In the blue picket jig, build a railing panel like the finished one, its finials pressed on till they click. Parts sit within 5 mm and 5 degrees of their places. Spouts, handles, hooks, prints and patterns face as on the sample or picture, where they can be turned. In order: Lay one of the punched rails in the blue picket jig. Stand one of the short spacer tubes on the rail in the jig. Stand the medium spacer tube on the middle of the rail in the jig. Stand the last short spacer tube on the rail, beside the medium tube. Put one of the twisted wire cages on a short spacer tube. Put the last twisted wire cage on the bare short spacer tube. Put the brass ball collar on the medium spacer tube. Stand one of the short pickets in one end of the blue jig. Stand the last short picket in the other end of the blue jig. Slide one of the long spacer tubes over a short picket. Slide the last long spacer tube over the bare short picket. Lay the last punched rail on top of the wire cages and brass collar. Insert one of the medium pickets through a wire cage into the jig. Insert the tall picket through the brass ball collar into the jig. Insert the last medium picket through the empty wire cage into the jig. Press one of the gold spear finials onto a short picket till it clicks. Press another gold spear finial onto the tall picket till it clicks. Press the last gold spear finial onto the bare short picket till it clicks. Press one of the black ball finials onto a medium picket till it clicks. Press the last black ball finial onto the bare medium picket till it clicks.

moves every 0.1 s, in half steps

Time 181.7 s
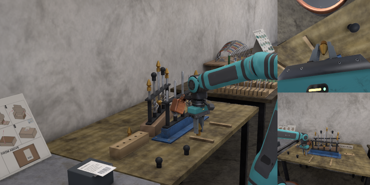C514 R567648645500600500427500431025

R495368536500492500500
R494372545500494500500
R492376555502492499500
R491380564502492499500
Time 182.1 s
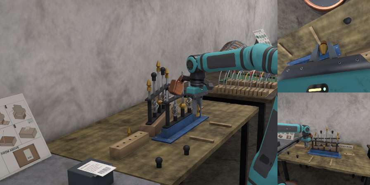C514 R565624653499600500431500428025

R490384573502492499500
R489390582500494500500
R487396587500494500500
R487400591500492500500
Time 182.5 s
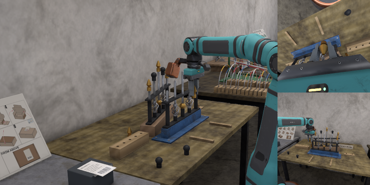C514 R563605666499600501434500425025

R486402594500492500500
R486402596502492499500
R486404596502494499500
R486404596502494499500
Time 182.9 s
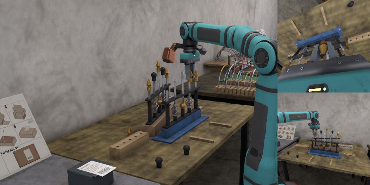C514 R561588682499600501437501422025

R486404596501494502500
R484402597501492502500
R484404597501492502500
R486416596502492499500
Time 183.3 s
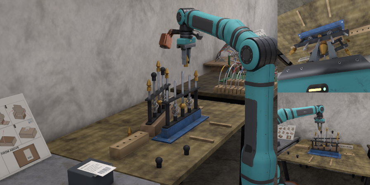C514 R558574696499600501440500420025

R486460585502492499500
R489510571502490499500
R494542543
R497546520
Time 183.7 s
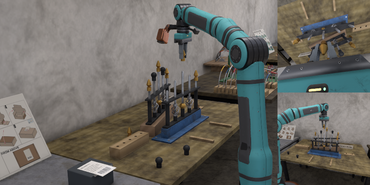C514 R556570711499600501445501417025

R499532503
R499518498
hold
R499500498
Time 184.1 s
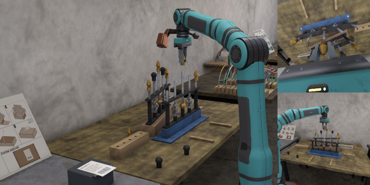C514 R556575712499600502445501416025

R500498496500498500500
R500496496
hold
hold
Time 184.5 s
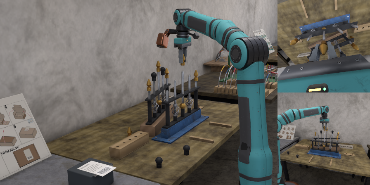C514 R556575712499600502446501416025

hold
hold
R500496496
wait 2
R499516496
R499532496
R499542496
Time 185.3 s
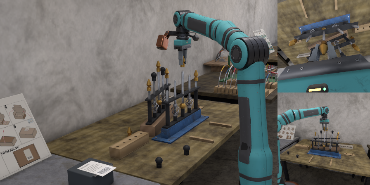C514 R556578712499600502446501416025

R500540496
R500536496
R500534496
R499530496
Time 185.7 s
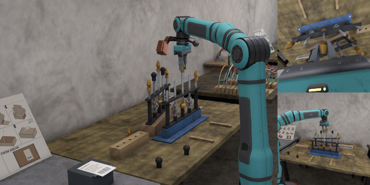C514 R556585712499600502446501416025

R499528496
R501524497
R500532500
R498534501
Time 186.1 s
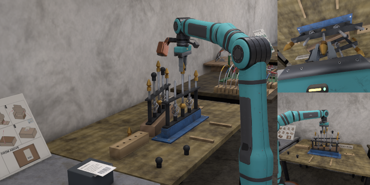C514 R556586711498600503446501416025

R498536501
hold
R500532500
R500516500
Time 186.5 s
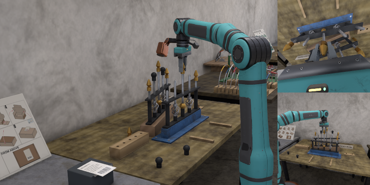C514 R555587711499600503446501416025

R500502500
R500492500
R501486497
R502484495
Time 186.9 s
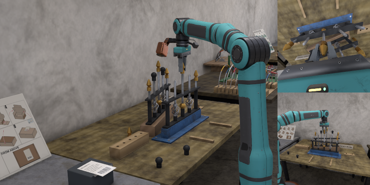C514 R555586712499600502446501416025

R502482495
hold
hold
hold
R501502497
